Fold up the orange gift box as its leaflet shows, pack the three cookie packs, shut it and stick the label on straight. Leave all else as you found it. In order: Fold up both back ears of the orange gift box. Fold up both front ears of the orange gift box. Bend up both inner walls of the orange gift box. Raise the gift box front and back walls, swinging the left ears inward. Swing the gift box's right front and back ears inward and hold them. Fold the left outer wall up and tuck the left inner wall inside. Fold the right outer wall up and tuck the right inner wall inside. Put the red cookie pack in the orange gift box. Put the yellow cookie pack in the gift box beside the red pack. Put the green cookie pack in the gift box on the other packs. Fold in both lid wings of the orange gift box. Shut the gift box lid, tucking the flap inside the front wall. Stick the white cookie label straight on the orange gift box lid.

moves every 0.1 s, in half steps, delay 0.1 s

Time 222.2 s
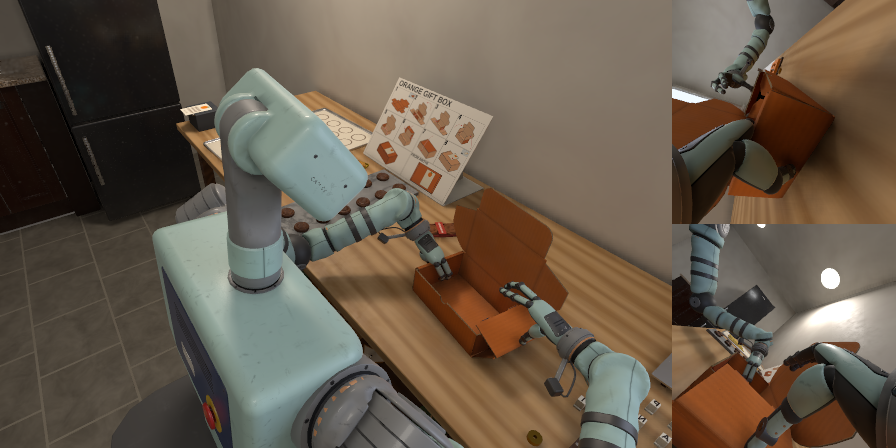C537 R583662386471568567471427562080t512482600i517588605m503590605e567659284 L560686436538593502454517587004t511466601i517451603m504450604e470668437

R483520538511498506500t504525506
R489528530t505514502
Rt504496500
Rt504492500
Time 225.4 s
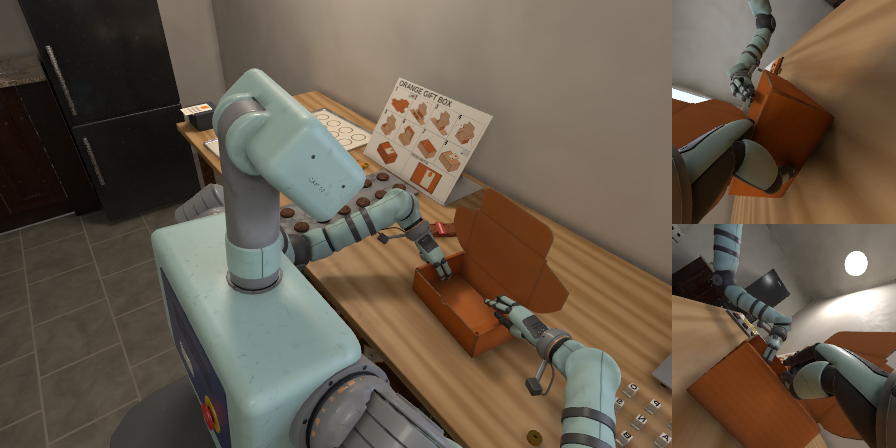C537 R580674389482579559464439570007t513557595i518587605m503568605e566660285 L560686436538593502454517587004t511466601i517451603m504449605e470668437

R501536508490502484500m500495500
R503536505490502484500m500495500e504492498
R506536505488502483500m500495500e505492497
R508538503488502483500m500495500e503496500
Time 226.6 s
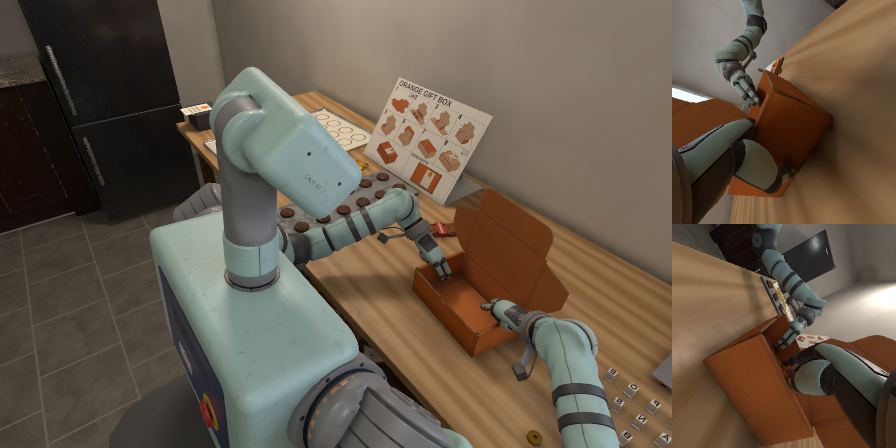C537 R581676390512590542454468583000t511559594i518584606m503556607e573651284 L560686436536593501453518587003t511465601i517450603m504449605e470667437

R506518492501500498500t502456506i500485498
Rt503459506i500494499
R511522486t504460506i500497499
R513510487t506454505i500503499m500505500
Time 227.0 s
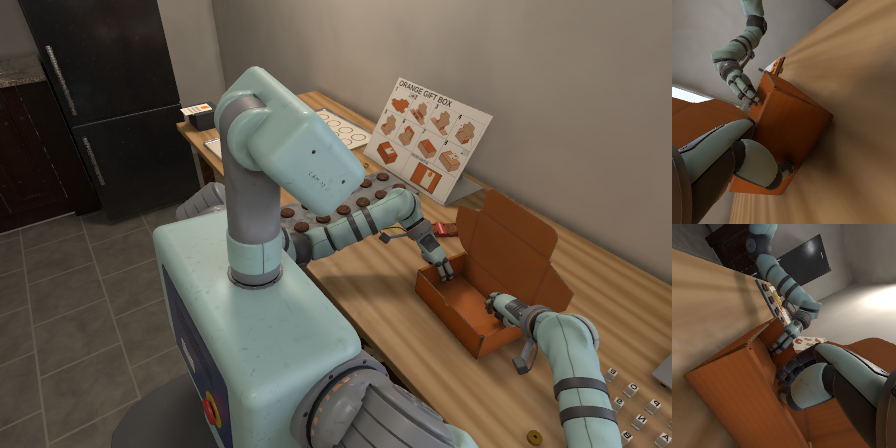C537 R581674392512590543453467582001t512543597i518559606m503557605e573650285 L561685435537593501453518587003t512462601i520447605m504446607e471667437

R510490490t506447504i500510500m500511500
R510464487t506442501i500516500m500516500
R509436482t506442496i500518500m500518500 L493506512
R508436481499500507500t507448490i500518500m500518500
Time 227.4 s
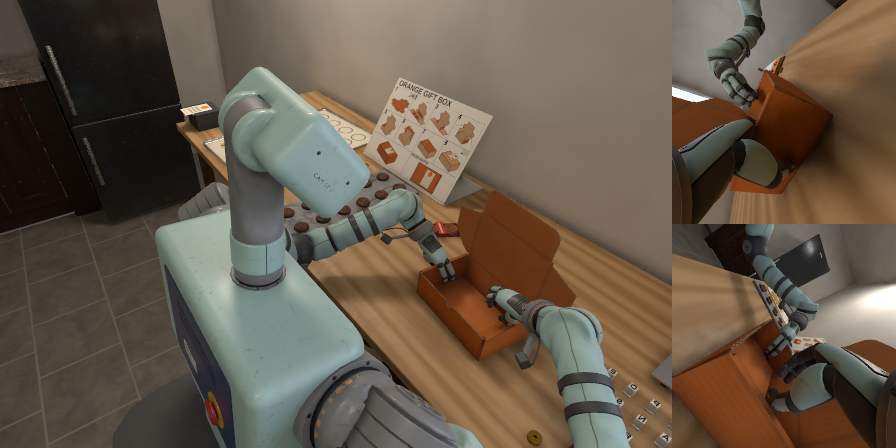C537 R582669392511590543454467582032t516521604i518567606m503567606e575647285 L562685435537593501453517587003t512462601i520447605m504446607e471667437

R508446481497498513500t508459485i500514500m500517500
R511456480497498520500t497497500i500509499 Lt505478487i497516493m500515493
R511466476495498526500t490509504i500505498
R511472473492498529500t489512505
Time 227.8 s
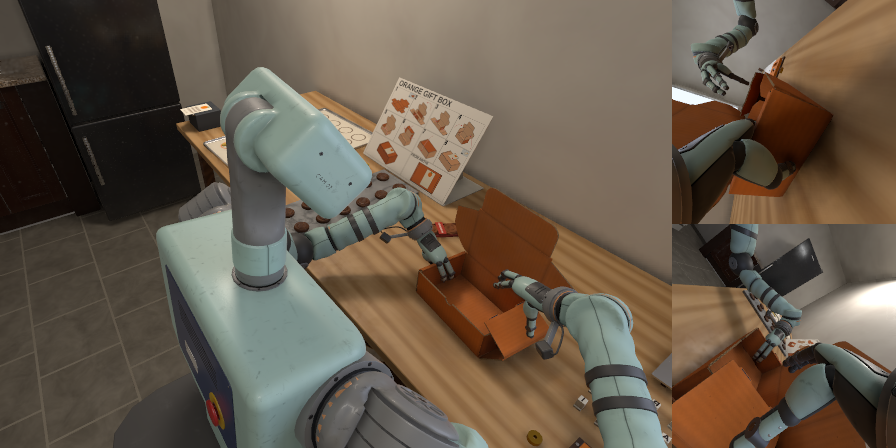C537 R584657387503591542456464582080t524477598i518586605m503587606e578640282 L561685436537593501454518587003t512463601i519448604m504447607e470667437

R512472472493498528500
R508480481495498519500
R502492494498500509500t499502501 L496506502501500498500
hold
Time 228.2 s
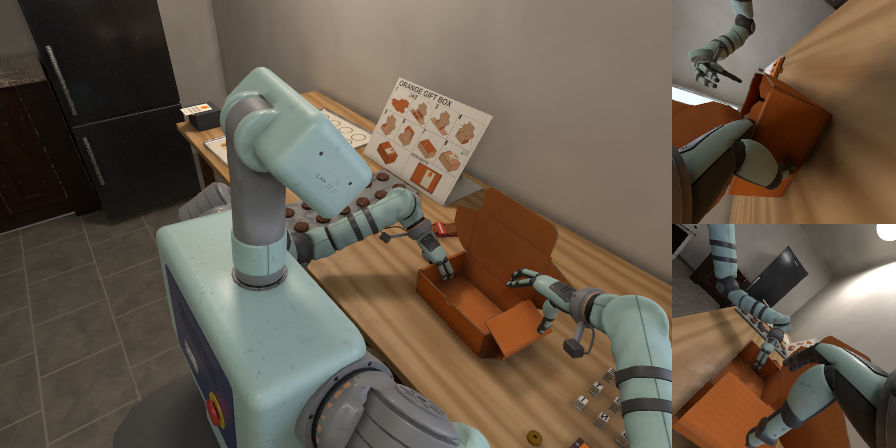C537 R586652381485591538462459583080t513488603i518586605m503589606e579636280 L561685436537593501454518587003t512463601i518448604m504448607e470667437

hold
hold
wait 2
R496500502
Lt504477486
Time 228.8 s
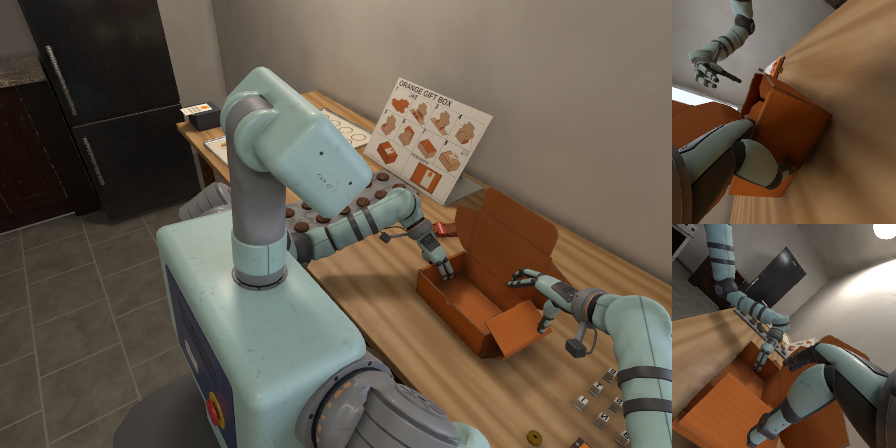C537 R586652381484591538463459583080t513490603i518586605m503589606e579636280 L561685436537593501454518587003t512463601i518448604m504448607e470667437

R496500502
hold
L498506503
R501502498503498502500
R511518493515496507500
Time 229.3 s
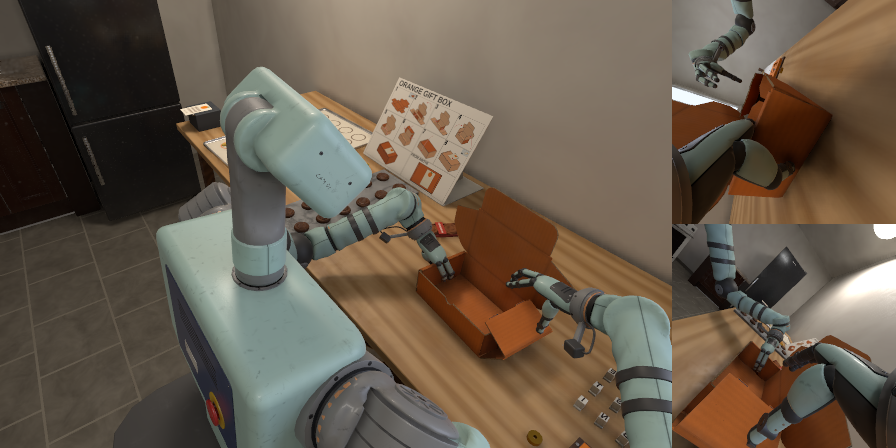C537 R585652381484591538463459583080t513490603i518586605m503589606e579636280 L561685436537593501454518587003t511463601i518448604m504447607e470667437

R519532489526496513500
R521540489530494516500
R519548489532494515500
R511562493532498515500
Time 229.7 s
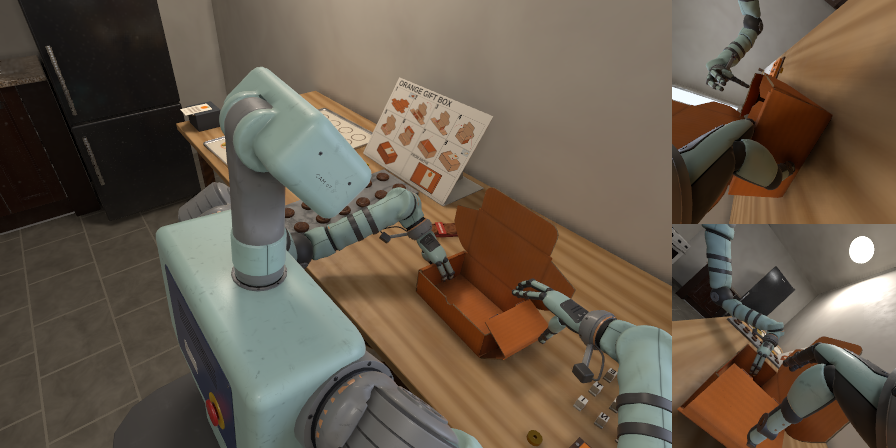C537 R589658379475582552464443574080t513490603i518586605m503589606e574647280 L561685436537593501454518587003t511463601i518448604m504448606e470667437

R500564503527500514500
R488544518515500507500
R482518529 Li499515493m500514494
R482496529500500500500
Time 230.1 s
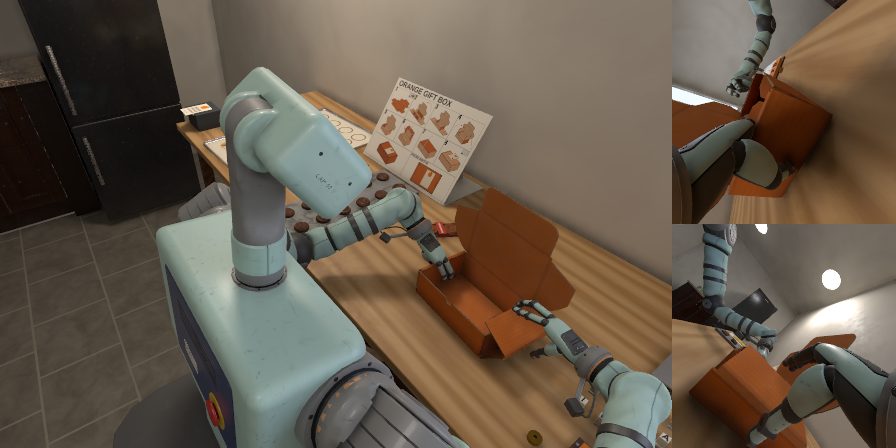C537 R589670380467568566469426560080t513490603i518586605m503589606e567659284 L561685436537593501454518587003t511463601i518448604m504448606e470667437

R483482528502500501500
R483484528503500502500
R483490528503500502500
R485496526
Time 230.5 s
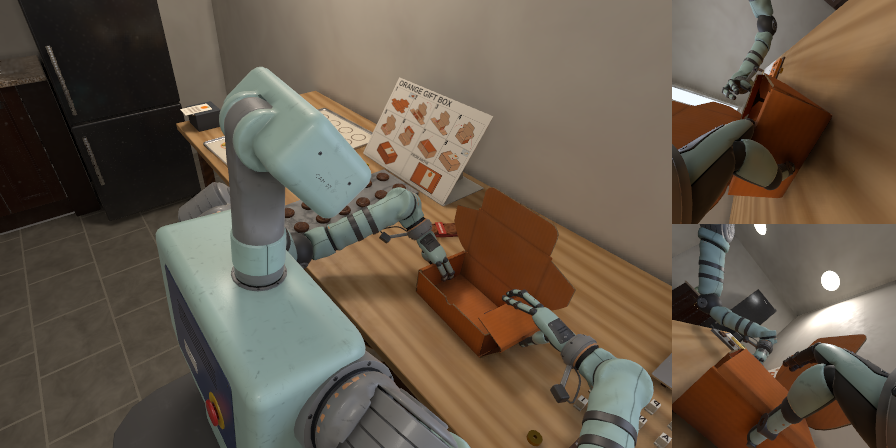C537 R586668387467567567470425559080t513489603i518586605m503589606e566661288 L561686436537593501454518587003t511463601i517448604m503448606e470667437

R485500522503500500500
R488504518504500501500
R492506514
hold
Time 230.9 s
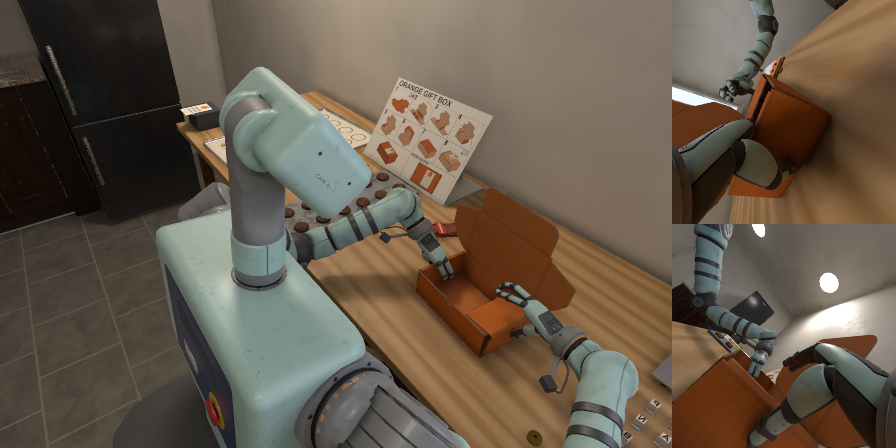C537 R583669391466565568471424558080t512489603i518586605m503589606e565662291 L561686436536593501454517587003t511463601i517448604m503448606e470667437

hold
R498508499503500502500i500501500m500499500
R500518497505500504500i500497500m500496499
R500518500502500501500
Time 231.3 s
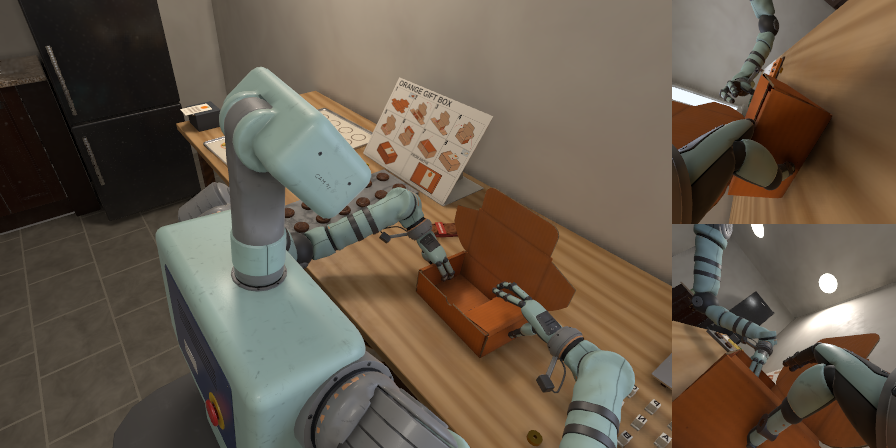C537 R583670392465564569471423557080t512489603i518586605m503589606e565663292 L561686436536593501454517587003t511463601i517448604m503448606e470667437

R500512500497500498500i500496500m500496500
R500508500495500496500i500496499m500494500 Lt503476486m501513494
R499508502494500498500i500496500
R499508502491500495500i500495500m500495500
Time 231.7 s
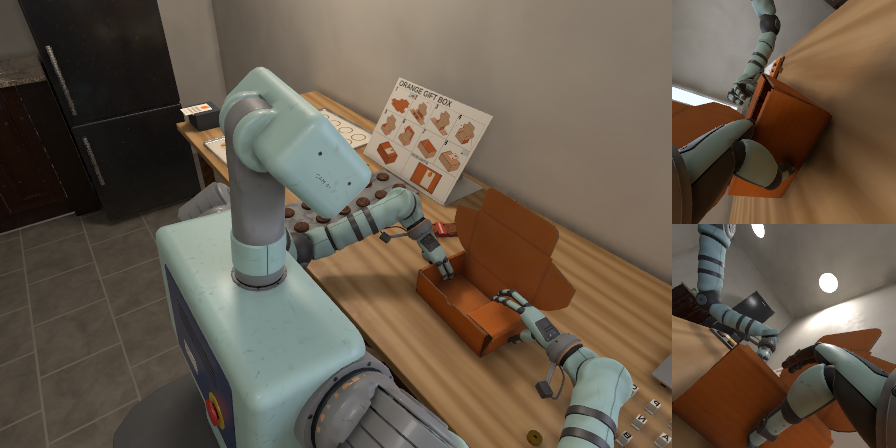C537 R584673391466565568471424558080t512488603i517581605m503584605e564664292 L561686436536593501454517587003t511463601i517448604m503448606e470667437

R499508502489500494500i500494500m500495500
R496508502489500491500m500495500
R496508502489500488500i500495500m500495500
R499508502490500487500i500495500m500495500
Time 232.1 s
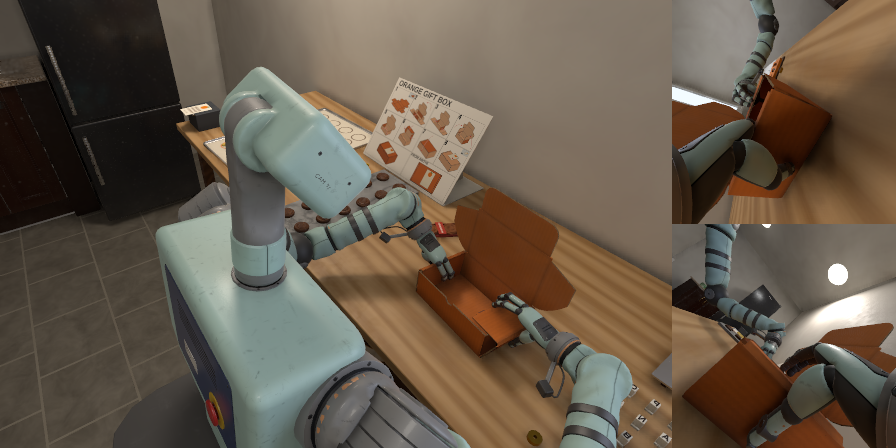C537 R584676391469571563467430563074t513489603i517574605m503577605e565662291 L561686436536593501453517587003t511463601i517448604m503448606e470667437

R499508502491500485500i500499500m500495500e512486494
R499508502491502483500t500507502i500495500m500498500
R500510500489502481500t500508502i500494500m500498500
R499512502488502483500
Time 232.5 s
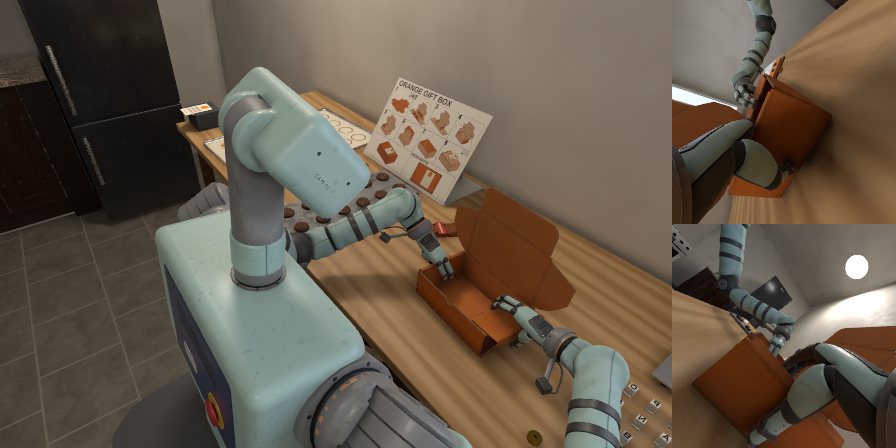C537 R584677391477578558461438568072t513490604i517576605m503575605e568659290 L561686436536593501453517587003t511463601i517448604m503448606e470667437

R502514501488502483500i500492501
R502516501489502481500
R502520501488502480500
R504518501486504482500
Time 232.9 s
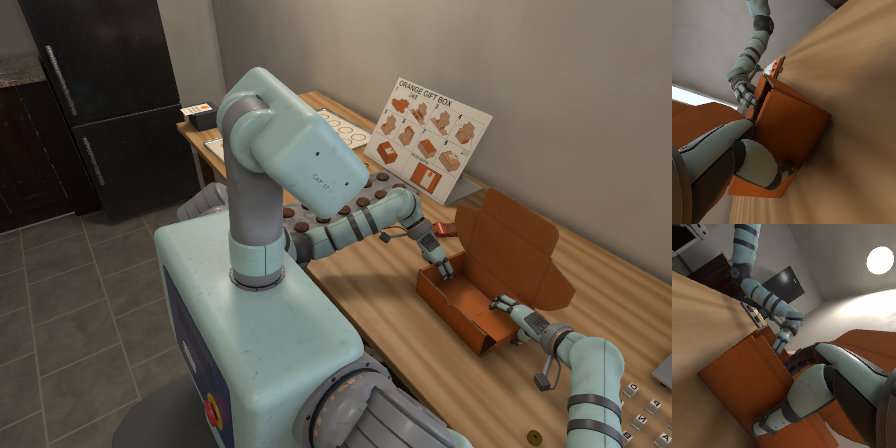C537 R584678391488584554455447572069t513497605i517579605m503579605e569657288 L561686436536593501453518587003t510463601i517448604m503448606e470667437

R505508497488504483500t500502501i500488501m500496500
R505512497489504481500t500504501i500486501
R505514497489504481500t500505501i500485501
R507514495488504483500t500506501i500482501
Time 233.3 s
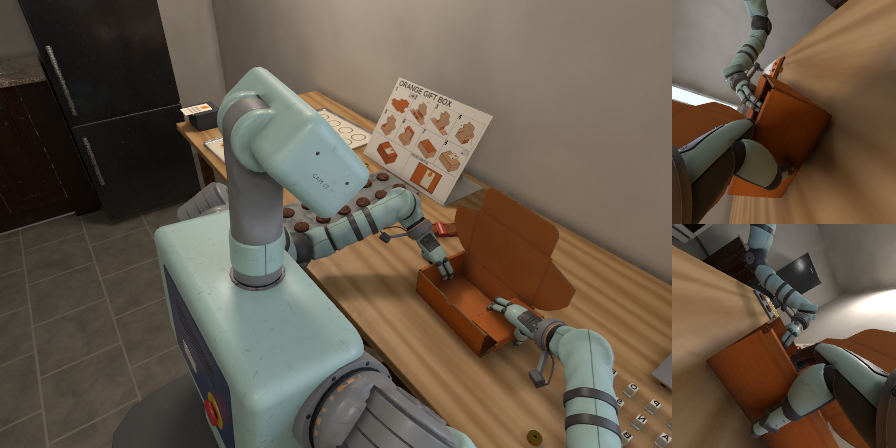C537 R585680391501588547451459577069t513497605i518581604m503575605e571655287 L561686436536593501453517587003t510463601i517448604m503448606e470667437

R507516495486506482500t501505501i500480501m500496500
R508520496488506480500t501506501i500481502m500495500
R509522495486506482500t501507501i500480502m500494500
R508524493482508484500t501509501i500478502
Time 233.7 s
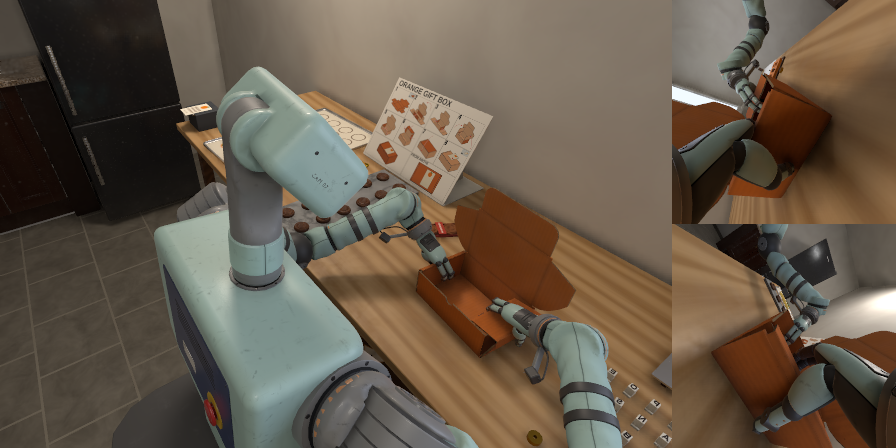C537 R586680391513590542449470580067t512500606i517584603m503576605e572652287 L561686436536593501453518587003t510463601i517448604m503447606e470667437

R508526493482508488500
R508526493486506492500t501509501i501475502m500492499
Rt501510501i501474502
hold
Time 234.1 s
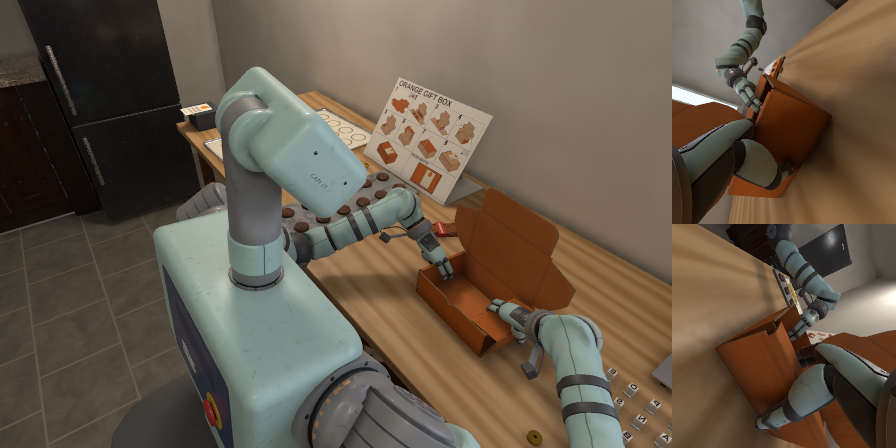C537 R586681390519592535450479584065t511503606i517586602m503576605e574650287 L561686436536593501453518587003t510463601i517448604m503447606e470667437

Rt502511501i500473502m500492500
R508526493t502512501i500473502
Rt502513501i500472502m500491500
hold
Rt502514501i501470502m500490500
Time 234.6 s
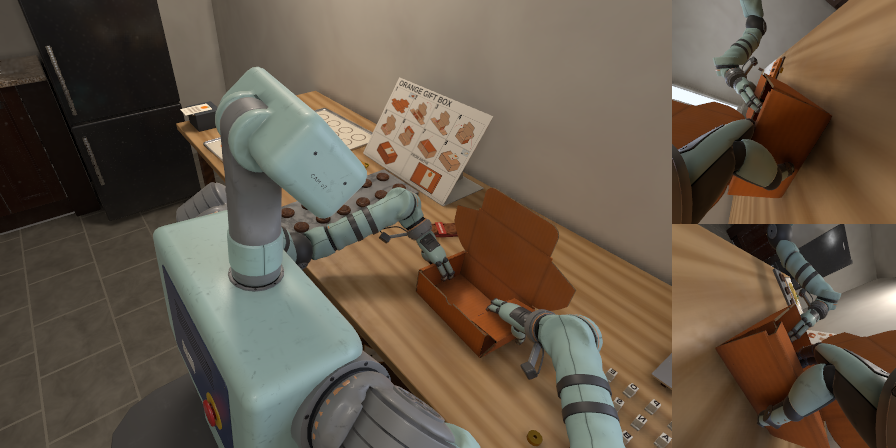C537 R586681390519592535449479584061t511506606i516585602m503575604e574650287 L561686436536593501453518587003t510463601i517448604m503447606e471667437

hold
Rt502515500i501469501
Rt502516500i501468501m500489499
Rt503517500i501467501m500488499 Lt504476485i501515494m500512495
Rt502516500
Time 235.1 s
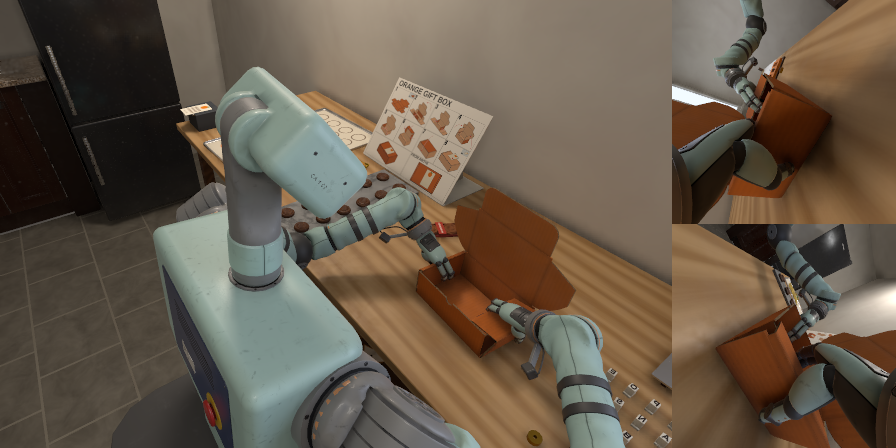C537 R586681390519592535449478583057t511510606i516585602m503576604e574650287 L561686436536593501453518587003t510463601i517448604m503447606e471667437

Rt502517500i501466501
Rt502518499m500487499 Li499513495
hold
Rt503519498i500464500
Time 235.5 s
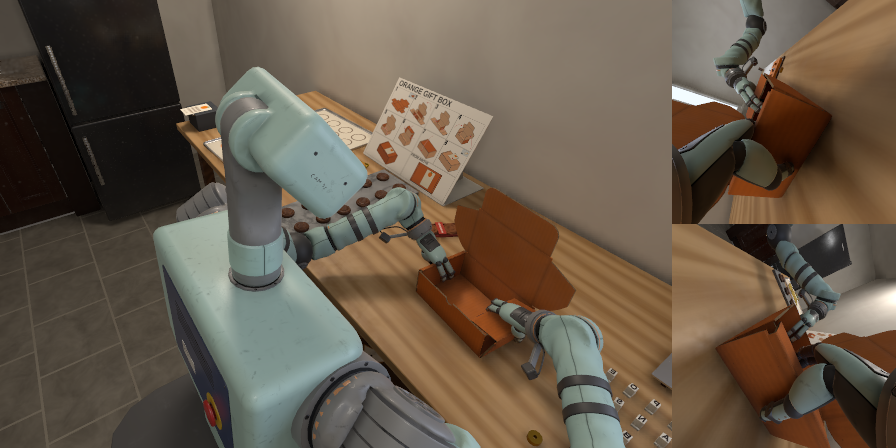C537 R586681390518592535449478583056t511512607i517585602m503576604e574650287 L561686436536593501453517587003t510463601i519448604m502447607e470667437

hold
hold
hold
hold
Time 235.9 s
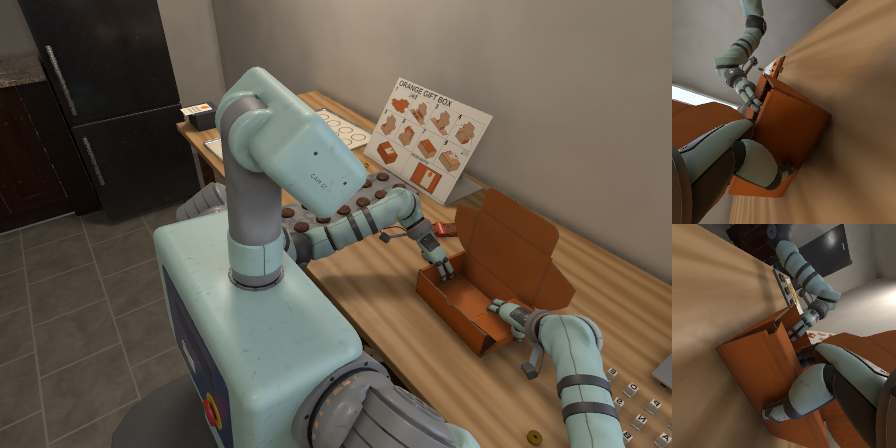C537 R586681390519592535449479584054t511513606i516584602m503575604e574650287 L561686436536593501453517587003t510463601i519448604m502447607e470667437

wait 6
R505520497495502496500t502512500i501477502m500492500
R504512498t500503500i500495501m500498500
R501504498497502498500t500499500i500501500m500501500
R499496502500500500500t500499500m500501500
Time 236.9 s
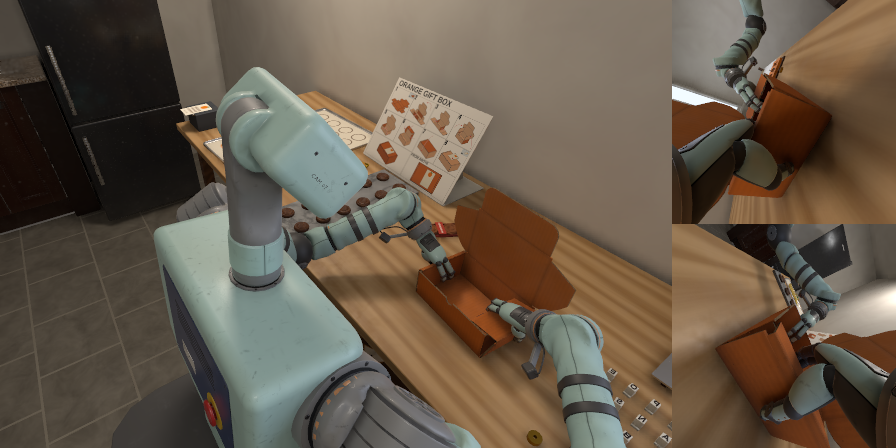C537 R586681390518592535449479583056t511512606i516586601m503576604e574650287 L561686436536593501453517587003t511463601i519448604m502447607e470667437

R497488500508498503500t500499501i500500501m500501500
R496482499512496507500t500499501i500500501m500501500
R496480499514494511500t500494500i500502501m500506500
R494478501516494512500t501489499i501497504m500506501
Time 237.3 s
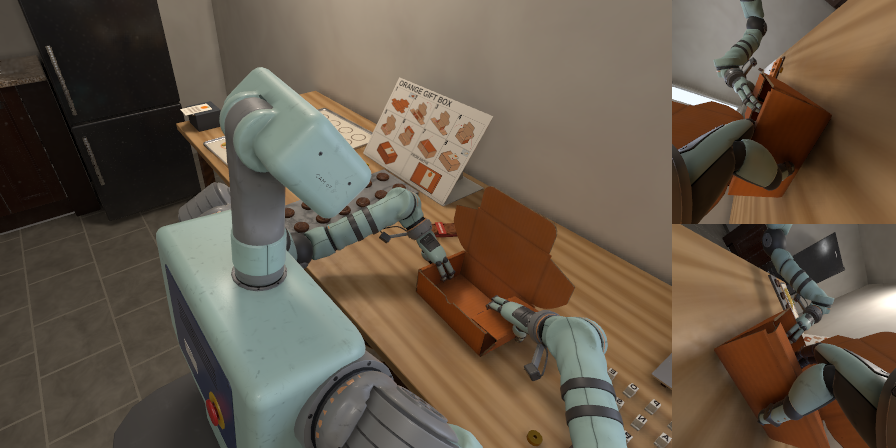C537 R586679390514591540448472581065t511507607i516590601m503580604e574651286 L561686436537593501453518587003t511463601i519448604m502447607e470667437

R494480501516494512500t502486497i502493505
R494482501514494514500t502486496i502490504m501501501
R496482502512496514500t501494498m501498500
R495484503510496513500t500506502i500493502m500496501
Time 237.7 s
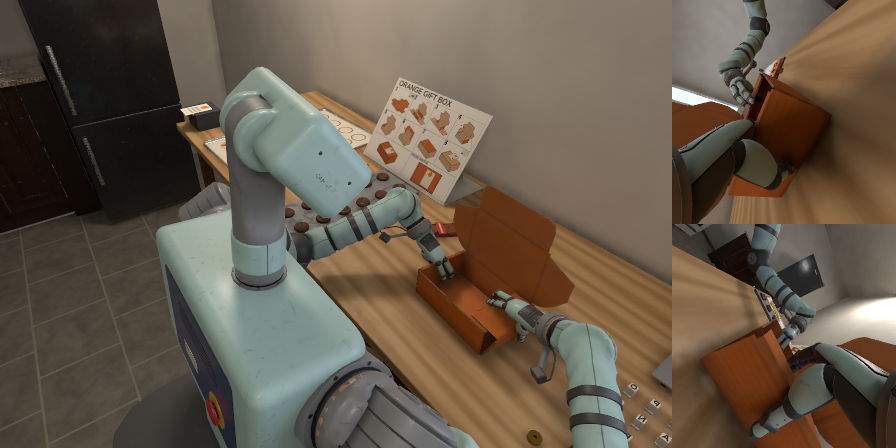C537 R585674391503586551448458574080t513493604i518586605m503585605e572653285 L561686436537593500454518587003t511463601i519448604m502447607e470667437

R496488502507496508500t500516504i500492502m500494501
Rt500519503i500491501m500494500
Rt500512502m500497500
Rt500507501i500498500
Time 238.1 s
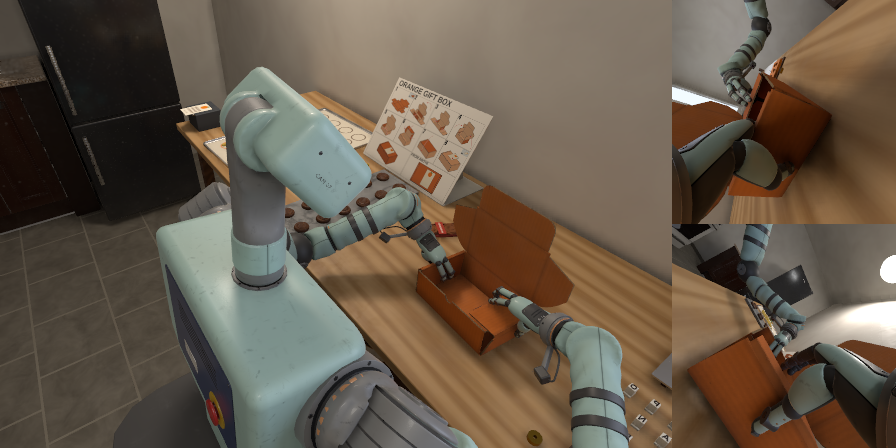C537 R584672391497583555449451571065t513500606i518577607m504580606e571654286 L561686436537593500454518587003t511463601i519448604m502447607e470667437

Rt500500499i500503499
R498496503t500499499
R495494506
R495494506t500501500m500499500
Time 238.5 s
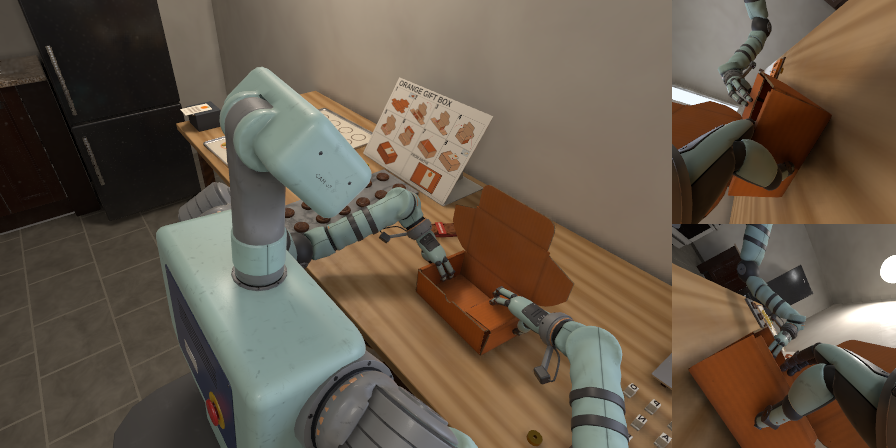C537 R584672392497583555449451571062t512503606i518576607m504579606e571654286 L561686436537593500454518587003t511463601i519448604m502447607e470667437

R496498505t500503500i500499500
R499500502
R498500499t500504500m500499500
R498500499t500504500i500499500
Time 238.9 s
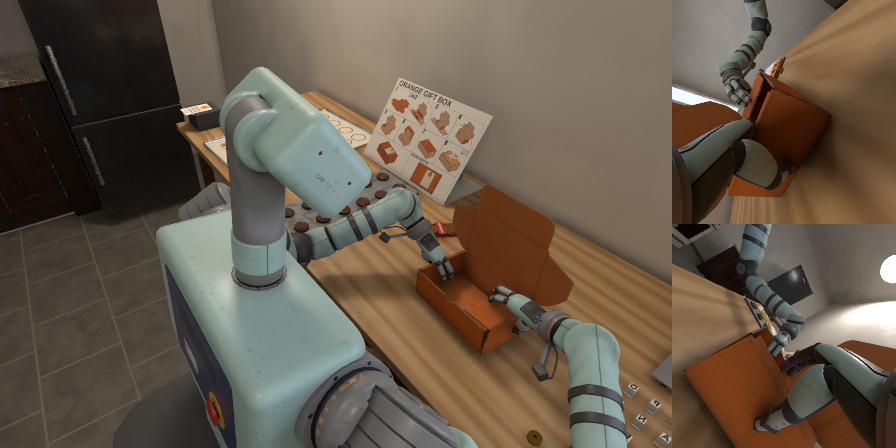C537 R584672392497583555449451571063t513501605i518576606m504578606e571654287 L561686436537593500454518587003t511463601i519448604m502447607e470667437

Rt500504500m500499500
Ri500499499m500498499 L497498500500500500500t504475484
Rt500504500i500499499
R497496500t500505500i500498500m500498500 L500498500
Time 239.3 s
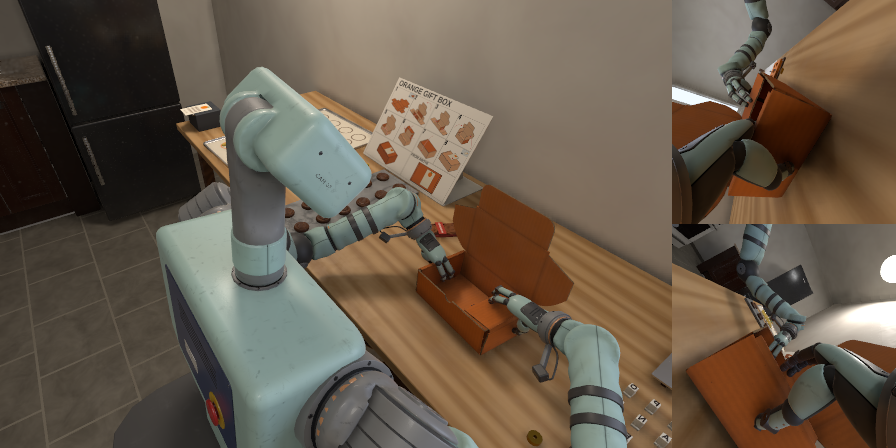C537 R584672392497583555449451571061t512502605i518575606m504577605e571654287 L561685436537593500454519587003t511463601i519448604m502447607e470667438

Rt500506500i500497500m500498500 L498498499
Rm500498500
Rt501506500i500497500m500498500
R498498499i500497500m500498500 L498500496503500500500
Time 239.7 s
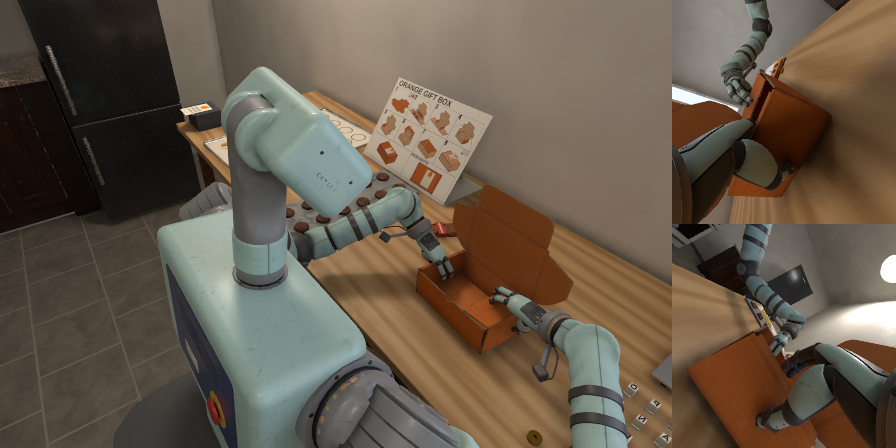C537 R584672392497583555449451571056t512504605i518573606m504574605e571654287 L561685436537593500454519587003t511463601i519448604m502447607e470667438

R497500498t500506500m500497500 L498500493
R498500496t500506500i500498500 L499500494503498500500
R501500496t500507500i500497500m500497500
R502500494 L497498498503500500500
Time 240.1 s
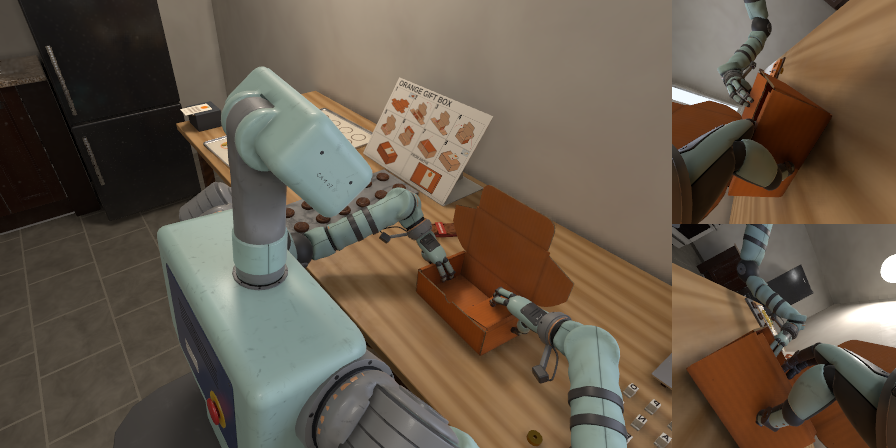C537 R584672392497583555449451571052t513506605i518570606m504571605e571655286 L561685436537593500453518587003t511463601i519448604m502447607e470667437

R503500492i500497500m500498500
R501500496t500506499i500497499m500498500 L498500499
Rt500506499m500498500
Rt500507499i500497500m500497500
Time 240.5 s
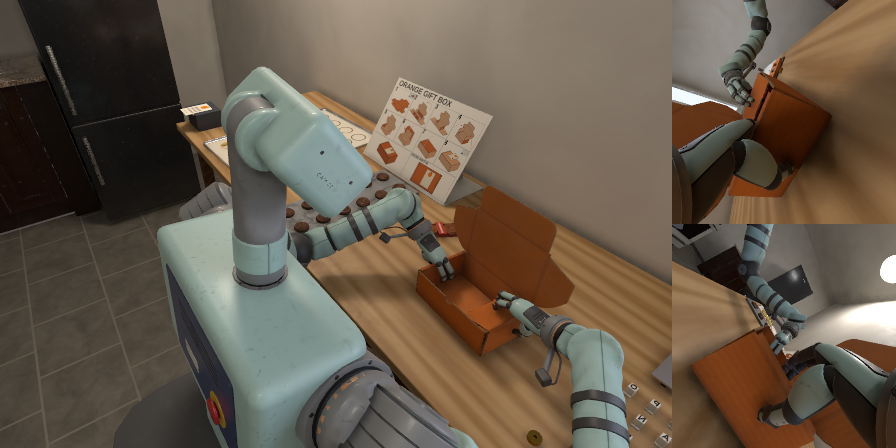C537 R585673391497583555449451571047t513509605i518568605m504569605e571655285 L561685435536593501453517587003t511463601i519448604m502447607e470667437

Rt500507500i500496500m500496500
Rt500507500
Rt500507500i500496500m500497500
Rt500508499i500496500m500497500
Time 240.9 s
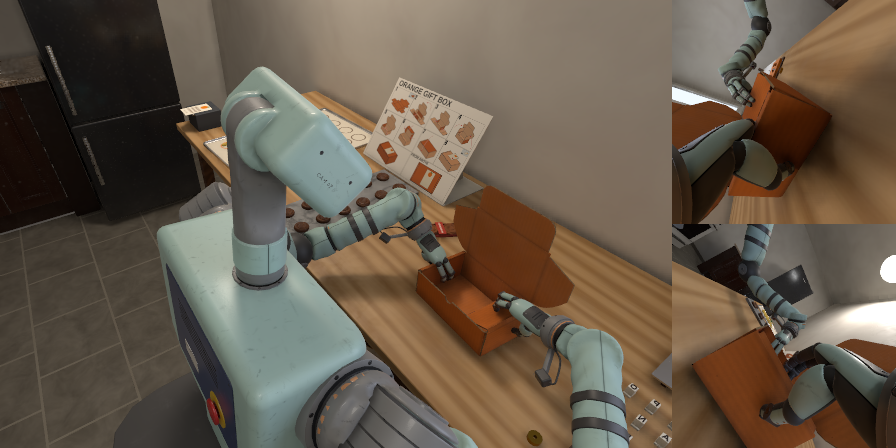C537 R585673391497583555449451571040t513512605i518565605m504565605e571655286 L561685435536593501454517587003t511463601i519448604m502447607e470667437

hold
Rt501508499i500496500m500498500
hold
hold
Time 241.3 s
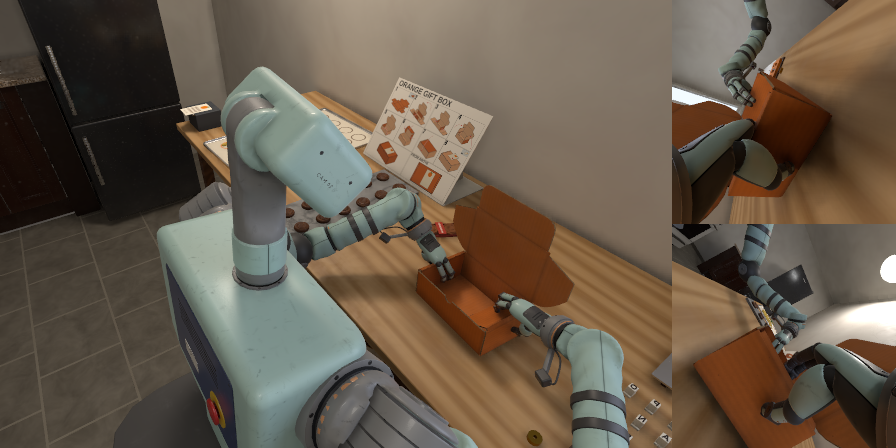C537 R585673391497583555449451571036t513514604i518562605m504562605e571655285 L561685435537593501454517587003t511463601i519448604m502447607e470667437

Rt501505500i500499500
Rt501504500
Rt501503500i500501500
R495498503500502500500t500502500m500501500
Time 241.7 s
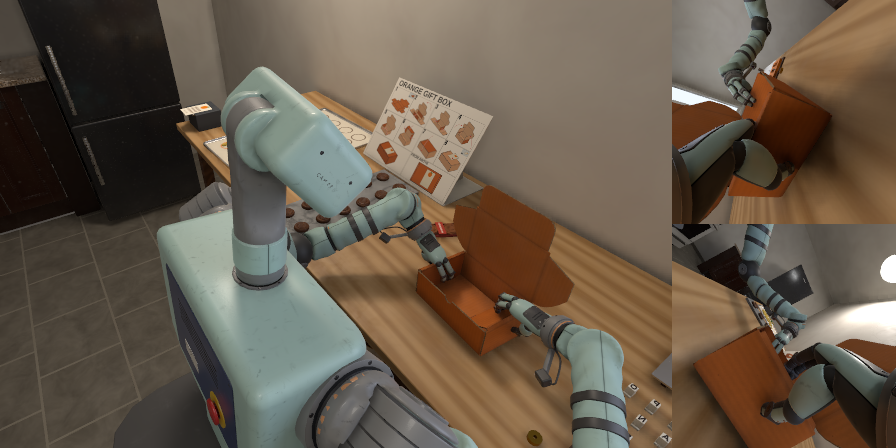C537 R585673391497583555449451571035t513513605i518561606m504562605e571655285 L561685435537593501454518587003t511463601i519448604m502447607e470667437

R491500508498502499500
R490506510492504494500
R493514509486506489500
R495520509484506485500t501506500i500501500
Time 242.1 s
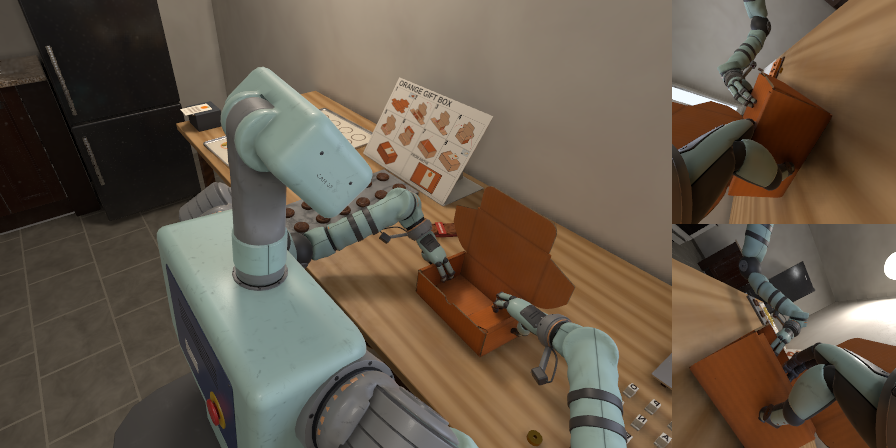C537 R584674391500585553450454573041t512509605i518562606m504563605e571654286 L561685435536593501453517587003t511463601i519448604m502447607e470667437

R494524508485506483500
R495524506486506482500t501506500
R497522508488506483500
R496514505493504489500
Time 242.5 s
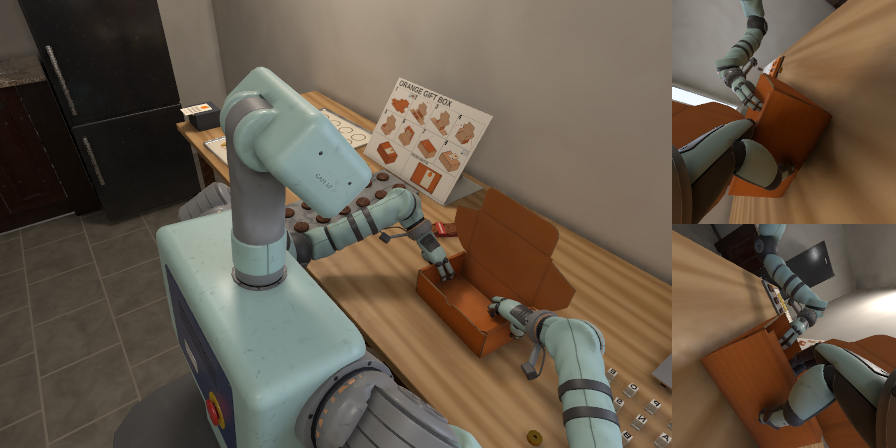C537 R584679392513590542449469580042t511508605i518564606m504563605e573652287 L561685436536593502453517587003t511463601i519448604m502447607e470667437

hold
R498502503
hold
Rt502507500i500498500
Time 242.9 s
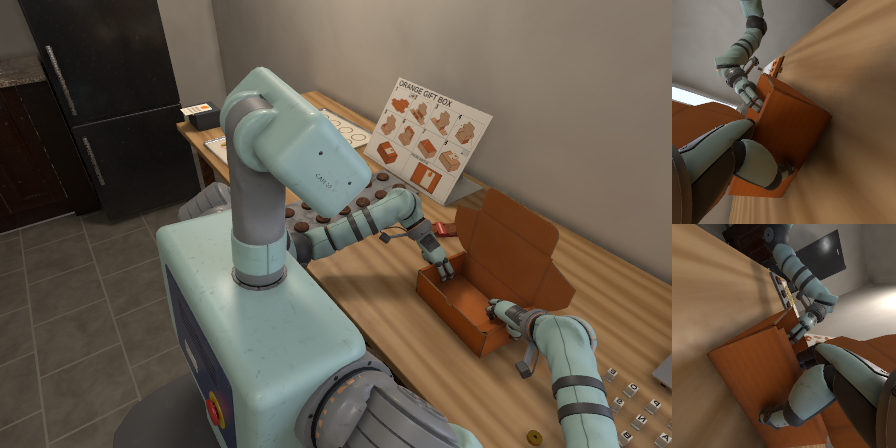C537 R584681393518590539449474582042t511508605i518564606m504563605e573651287 L561685436536593502453517587003t511463601i519448604m502447607e470667437

R499502502498500499500t502517498i500493498m500497499
R500504500t502521497i500490498m500495499
R500504500498500499500t502521497
R500504500497500500500t503520496 Lt505474483i498512496m501511496
